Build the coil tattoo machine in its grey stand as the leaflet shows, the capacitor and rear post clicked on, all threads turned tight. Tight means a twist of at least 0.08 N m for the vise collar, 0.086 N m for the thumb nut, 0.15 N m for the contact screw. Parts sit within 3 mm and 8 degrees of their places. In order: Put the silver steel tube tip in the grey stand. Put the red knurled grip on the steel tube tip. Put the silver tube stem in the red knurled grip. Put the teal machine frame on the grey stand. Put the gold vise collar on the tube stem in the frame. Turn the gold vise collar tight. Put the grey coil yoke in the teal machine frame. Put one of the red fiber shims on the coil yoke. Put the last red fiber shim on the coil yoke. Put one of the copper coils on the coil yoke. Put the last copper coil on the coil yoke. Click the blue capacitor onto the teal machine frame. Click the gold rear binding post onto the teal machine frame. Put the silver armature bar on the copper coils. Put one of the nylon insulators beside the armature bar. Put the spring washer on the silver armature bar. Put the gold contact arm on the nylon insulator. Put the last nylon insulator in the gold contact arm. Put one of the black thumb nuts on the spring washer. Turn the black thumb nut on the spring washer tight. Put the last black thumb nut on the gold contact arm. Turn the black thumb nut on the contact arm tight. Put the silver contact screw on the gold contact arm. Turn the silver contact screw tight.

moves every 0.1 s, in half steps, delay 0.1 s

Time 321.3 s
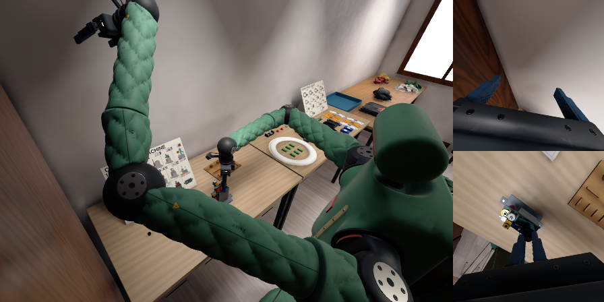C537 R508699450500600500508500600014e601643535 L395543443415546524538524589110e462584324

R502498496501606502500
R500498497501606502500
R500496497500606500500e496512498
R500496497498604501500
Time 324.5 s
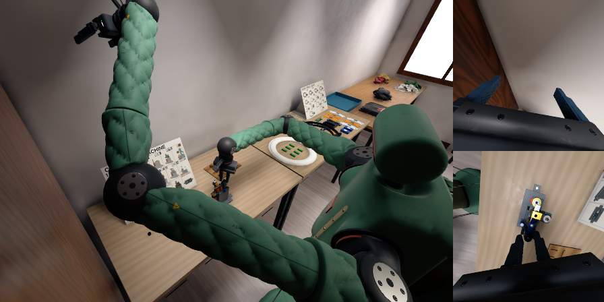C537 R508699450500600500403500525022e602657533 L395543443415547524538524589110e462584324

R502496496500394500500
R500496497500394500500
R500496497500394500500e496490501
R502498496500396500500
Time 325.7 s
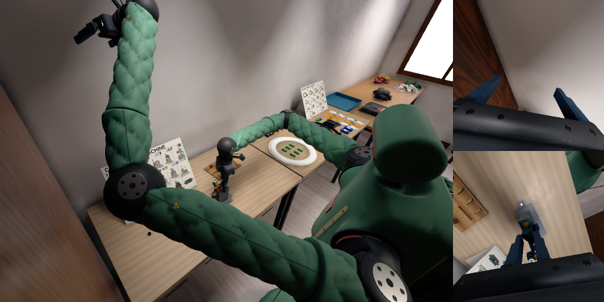C537 R508700450500600500555500417022e601649534 L395543443415547524538524589110e462584324

R502496499500394500500
R502498496500394500500
R500498497500394500500e494494499
R500496497500394500500
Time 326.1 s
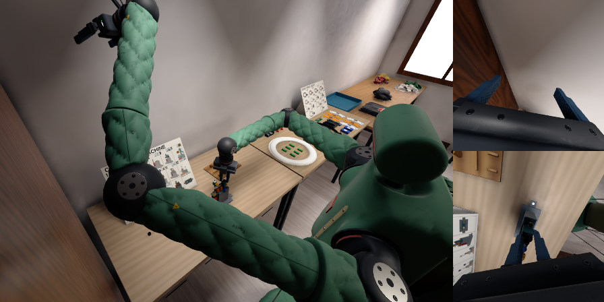C537 R508700450500600500598500481022e601647534 L395543443415547524538524589110e462584324

R500496497500394500500
R502498496500392500500e494494499
R502498496500392500500
R500496497500396500500
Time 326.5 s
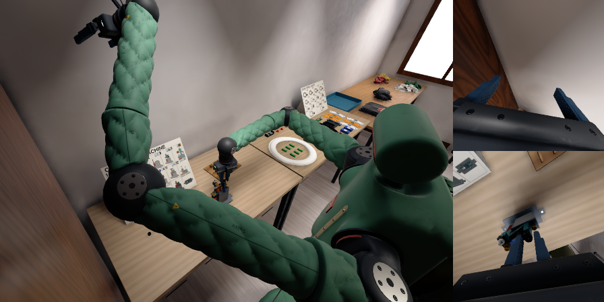C537 R508700450500600500581500559022e601645535 L395543443415547524538524589110e462584324

R500496497500396500500
R500496497502394499500e492494499
R502496496502394499500
R502498496500394500500
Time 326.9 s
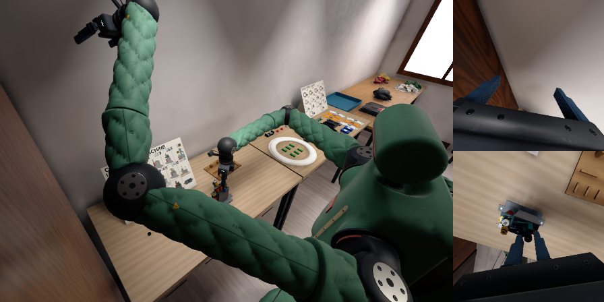C537 R508699450500600500514500599022e601643535 L395543443415547524538524589110e462584324

R500498497500416500484e494494499
R502496499500456500500
hold
hold
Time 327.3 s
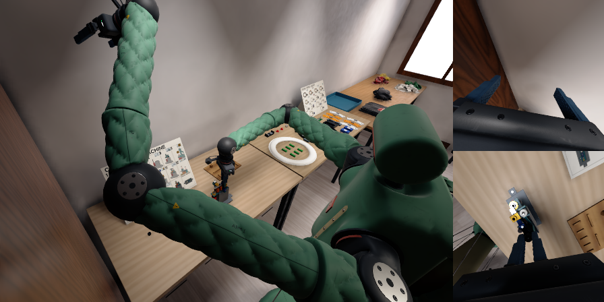C537 R508699450500600500456500590014e601641535 L395543443415547524538524589110e462584324

hold
hold
R502498496500544500500
R502498496500590500500
R502498496500608500500
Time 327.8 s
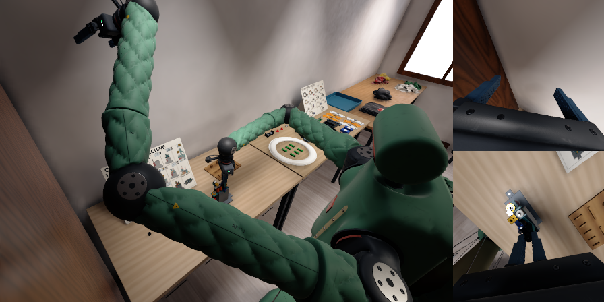C537 R508700450500600500478500597014e601641535 L395543443415547524538524589110e462584324

R500498497500608500500e491512495
R500496497500606500500
R500496497498606501500
R502496496498608501500
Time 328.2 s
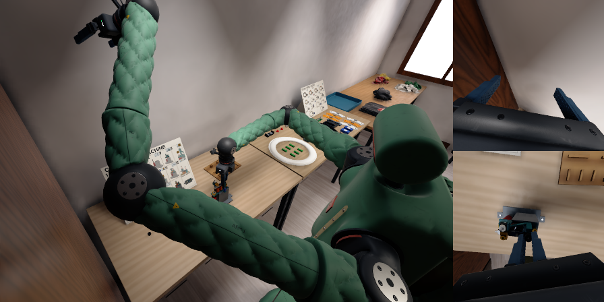C537 R508700450500600501556499583014e601643535 L395543443415547524538524589110e462584324

R502496496500604500500e496512498
R500496497500582500500
R500496497500560500500
R500496497501550502500
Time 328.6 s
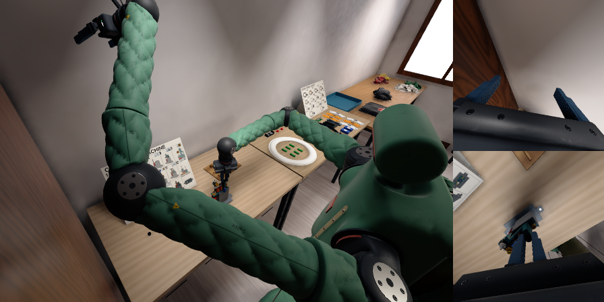C537 R508700450501600500597499524014e601646535 L395543443415547524538524589110e462584324

R500496497501548502500
R499496496498548501500
R499496496498548501500e496504498
R500496497501548502500
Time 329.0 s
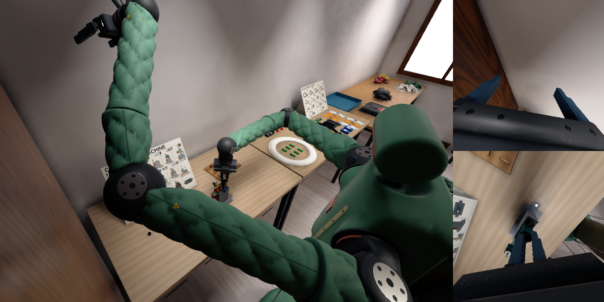C537 R508700450501600500600499491014e601647534 L395543443415547524538524589110e462584324

R500496497501548502500
R500496497501548502500
R500496497501548502500
R500496497500550500500
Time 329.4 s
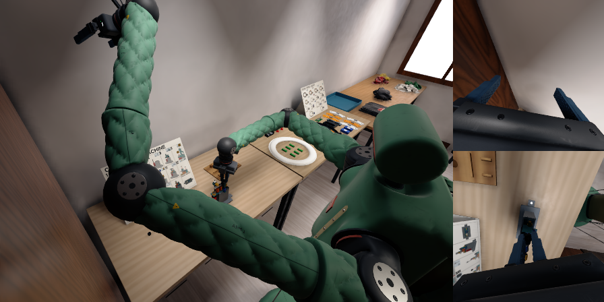C537 R508700450500600500590500456014e601647534 L395543443415547524538524589110e462584324

R500496497500546500500
R502496499501534502500
R502496499501522502500
R502496499501518502500
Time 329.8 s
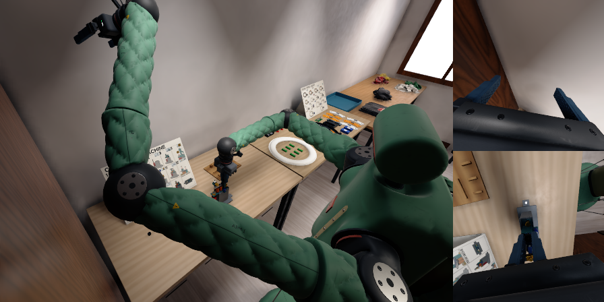C537 R508700450500600499573499432014e601649534 L394543443415547524538524589110e462584324

R499496498501516502500
R499496498501516502500
R499496498503516500500
R502498499503516500500e494498499
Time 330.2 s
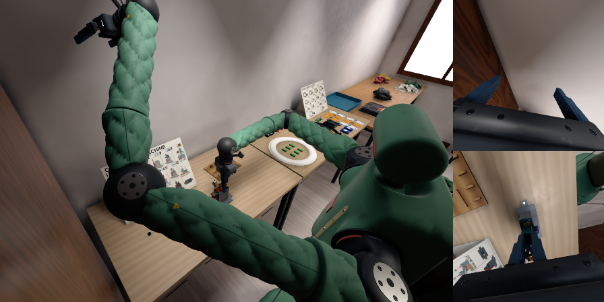C537 R508700450500600499564499423014e601649534 L395543443415547524538524589110e462584324

R502498499501516502500
R500498500501516502500
R499496498503518500500
R500498497500496500500
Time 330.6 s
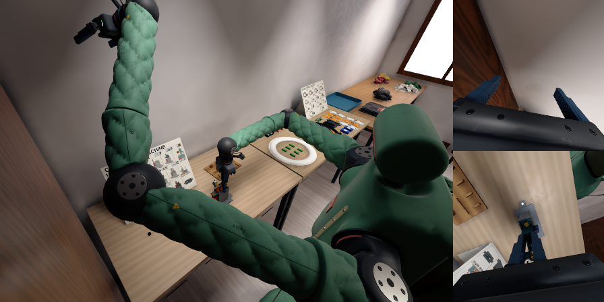C537 R508700450500600499554499416014e601649534 L395543443415547524538524589110e462584324

hold
hold
hold
hold
R503498497500510500500
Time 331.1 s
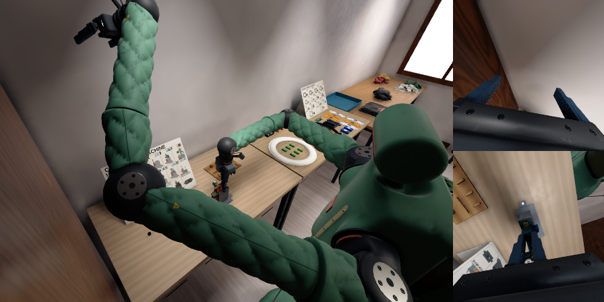C537 R508700450500600500557500418014e601649534 L395543443415547524538524589110e462584324

R503498497500520500500
R502500496500516500500
hold
L502498496
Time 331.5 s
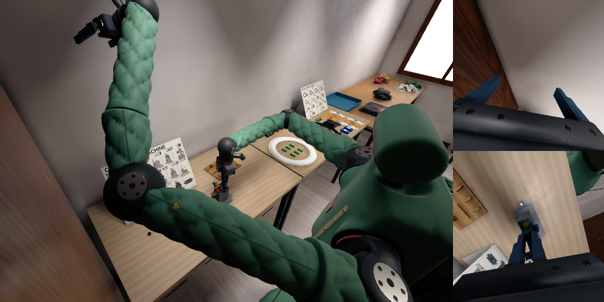C537 R508700450500600500549500413014e602649534 L395543443415547524538524589110e462584324

hold
hold
hold
R502500499502512499500
R502500499502522499500
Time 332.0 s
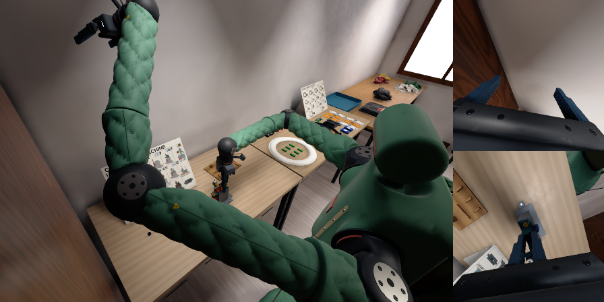C537 R508700450500600500548500412014e601649534 L395543443415547524538524589110e462584324

R500500497501518502500
hold
hold
hold
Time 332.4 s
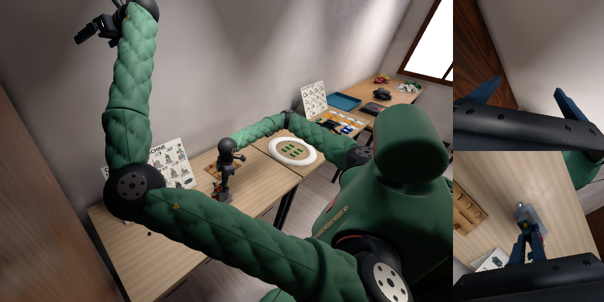C537 R508700450500600500540500408014e601650534 L395543443415547524538524589110e462584324

hold
R500498497500500500500
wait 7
R500496497500500500510
R500496497500500500508
hold
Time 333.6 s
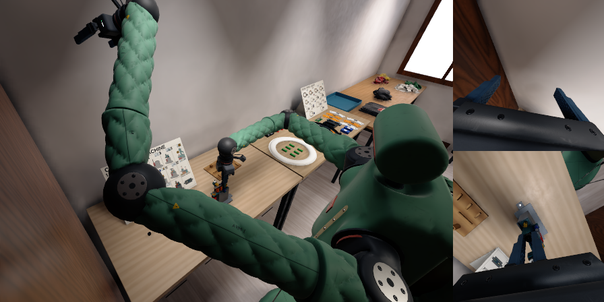C537 R508700450500600500540500408014e601650534 L395543443415547524538524589110e462584324

hold
hold
hold
R503498497
hold
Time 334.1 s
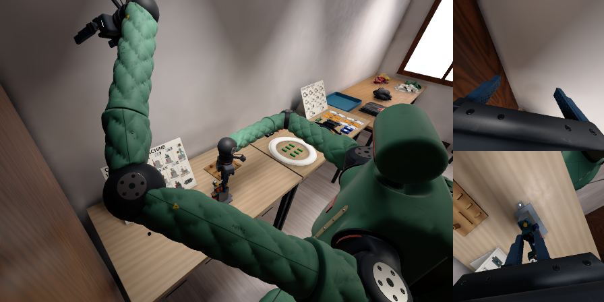C537 R508699450500600500540500408022e601650534 L395543443415547524538524589110e462584324

hold
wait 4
R499488498500502500500
R497480500
R497478497503502500500
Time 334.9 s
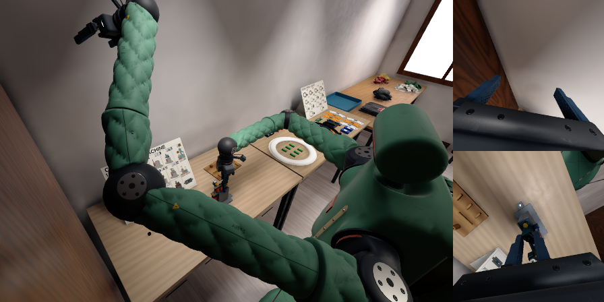C537 R508699450500600500539500408022e601649534 L395543443415547524538524589110e462584324

R498480494
R482470484500496500500
R462458472500490500500
R439460457500476500500
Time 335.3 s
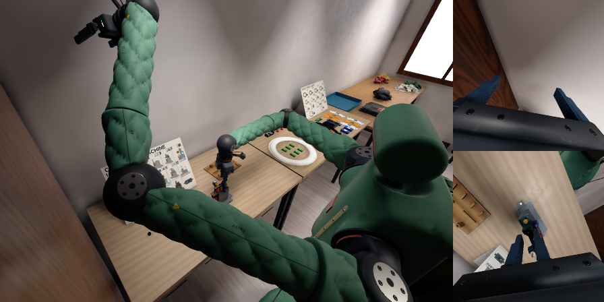C537 R505693448500600500540500409022e595647532 L395543443415546524538524589110e462584323

R423474447500462500500
R418490443500456500500
R418498443500456500500
R418504443500454500500
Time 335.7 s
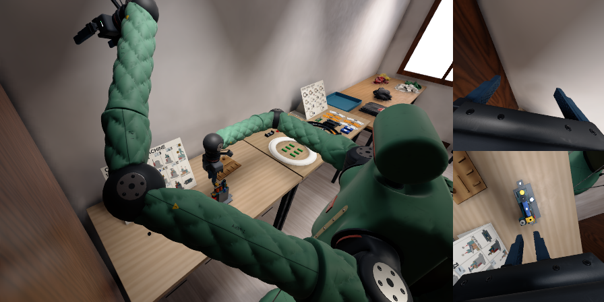C537 R488689437500600500564500424022e575646523 L394543442415547524538524589110e462584324

R422510445501454502510e413500444
R422518445501452502500
R420522447500452500500
R421526448498452501500
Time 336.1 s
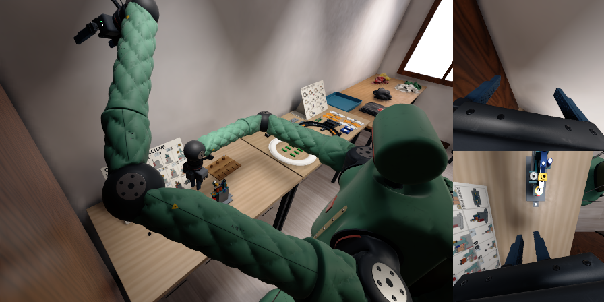C537 R472692427501600501585500447030e562645514 L395543443415547524538524589110e462584324

R424528448500454503500
R425532450500454503500
R425536450500452503500
R427542451501454502500
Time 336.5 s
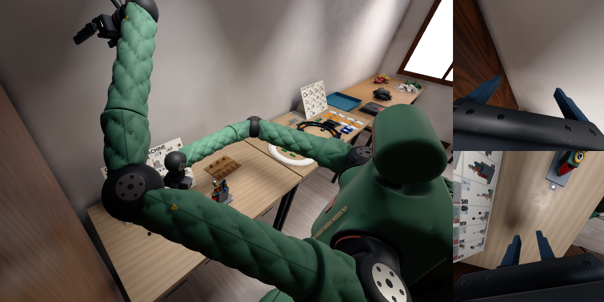C537 R454699416500600500598500481032e547647501 L394543442415547524538524590110e462584324

R427548451500456500500
R429552452498456501500
R432558455500458503500
R436564460501464502500
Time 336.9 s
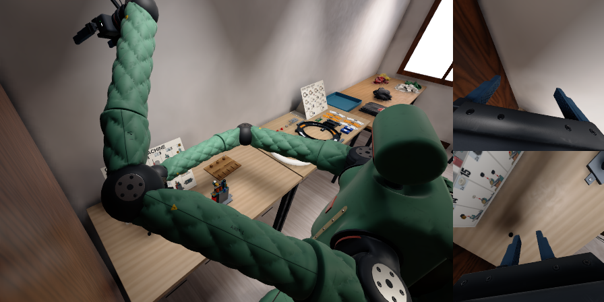C537 R438709405501600500599499516032e535651486 L394543442415547524538524590110e462584324

R441568463501468502500
R456566471500480503500
R472558482498492501500
R482544491
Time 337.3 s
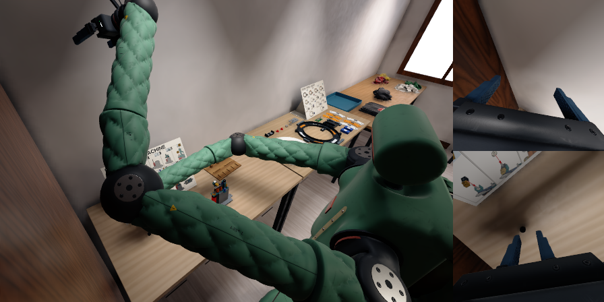C537 R425724397501600501593499538032e526656471 L394543442415547524538524590110e462584324

R492530496
R497518497
R500508500
hold
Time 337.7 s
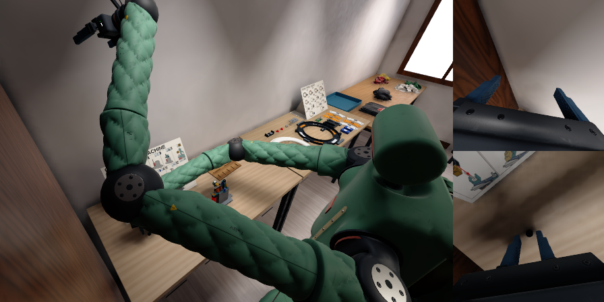C537 R422732395501600500592499539032e525660467 L394543442415547524538524590110e462584324

R503498500
hold
hold
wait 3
R505496503
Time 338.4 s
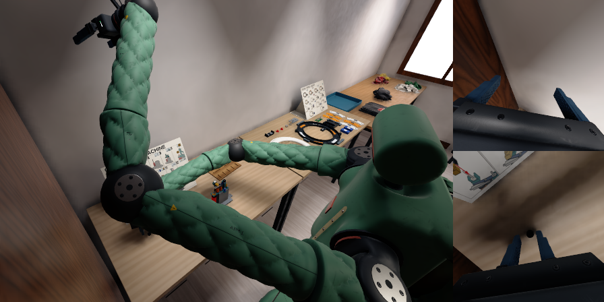C537 R422733395500600500592500539032e525660467 L394543442415547524538524590110e462584324

hold
hold
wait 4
R506496501
R507498499
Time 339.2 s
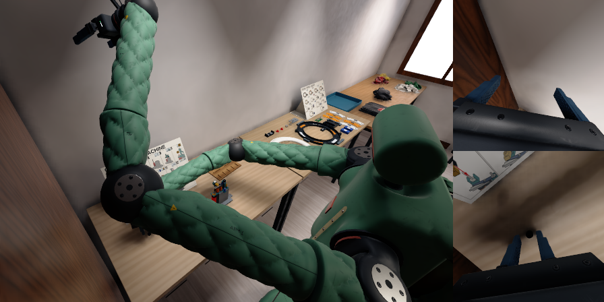C537 R422733395500600500592500538032e525660467 L394543442415547524538524590110e462584324

R506506501500498503500
R503512500
R503514500500500500500
R503512500
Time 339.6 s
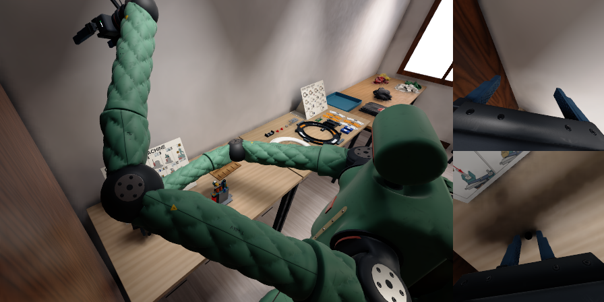C537 R422735395499600500592500539032e525661468 L394543442415547524538524590110e462584324

R503508500
R503504500
hold
hold
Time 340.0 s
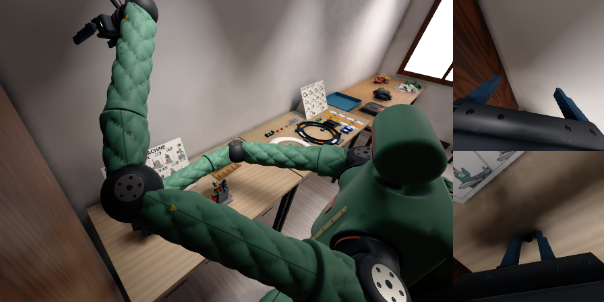C537 R422737395500600500592500539032e525662467 L394543442415547524538524590110e462584324

R503496500500500500479
hold
hold
hold
hold
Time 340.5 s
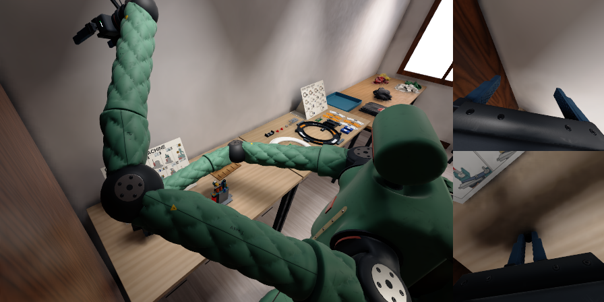C537 R422737395500600500592500539014e525663467 L394543442415547524538524590110e462584324

hold
R503486500
R504470502
R514446507500498500500
R523426515500492500500
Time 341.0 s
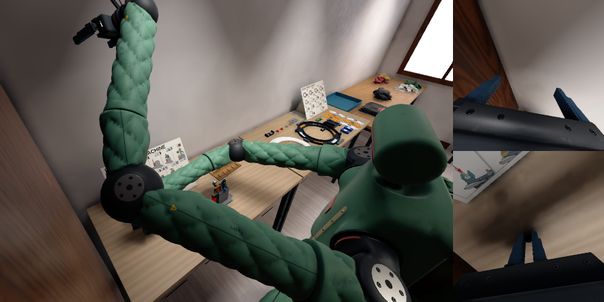C537 R423733395500600500592500539014e525661467 L394543442415547524538524590110e462584324

R537414524500480500500
R552410532500466500500
R563412542499456498500
R569422547499452498500
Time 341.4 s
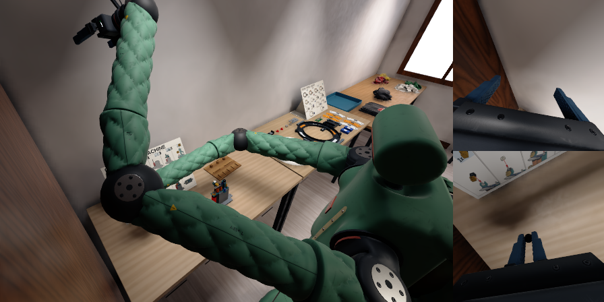C537 R431715401499600501583501556014e529652478 L394543442415547524538524590110e462584324

R573432549499448498500
R577442550500446497500
R579450552500446497500
R581454555502446499500
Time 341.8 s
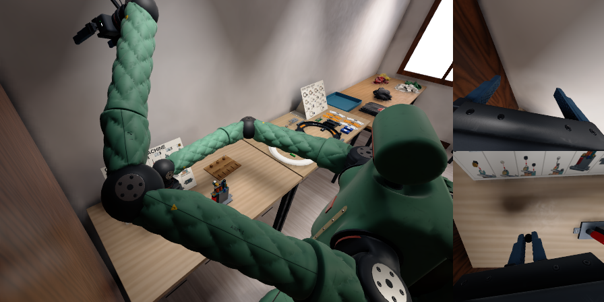C537 R449700413499600500550501587014e543642499 L394543442415547524538524590110e462584324

R581460555502446499500
R585464557500444497500
R588468557500444497500
R587472558499448498500
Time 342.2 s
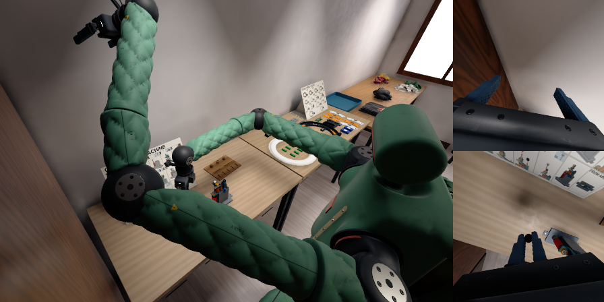C537 R465693424499600500516500599014e555638510 L394543442415547524538524589110e462584324

R587478558499450498500
R591482560502450499500
R584490555502456499500
R576496549500466497500
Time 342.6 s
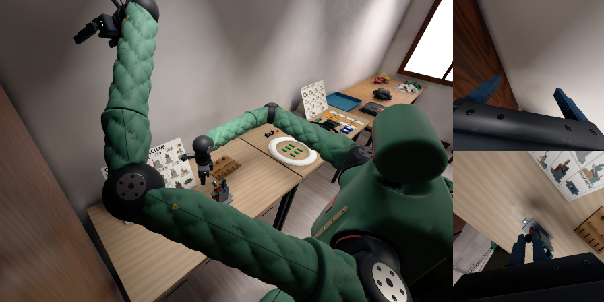C537 R484689437499600500479499598014e573636523 L395543443415546524538524589110e462584324

R562504537500482497500
R544508529
R524510514
R507508502500500500500
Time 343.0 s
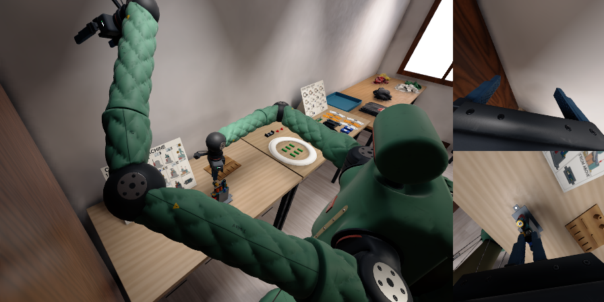C537 R496691446500600500467500595014e588636530 L395543443415546524538524589110e462584324

R500504497
R500500497
R502498496
hold
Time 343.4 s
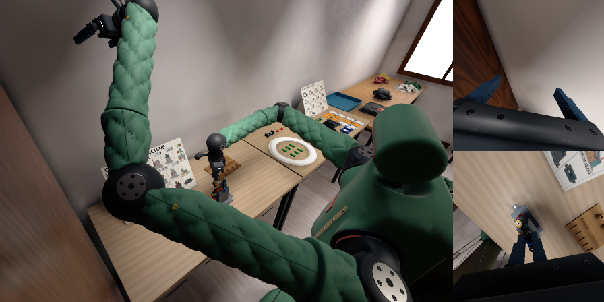C537 R496692446500600500467500594014e589637531 L394543443415547524538524589110e462584324

hold
hold
hold
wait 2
R501498494
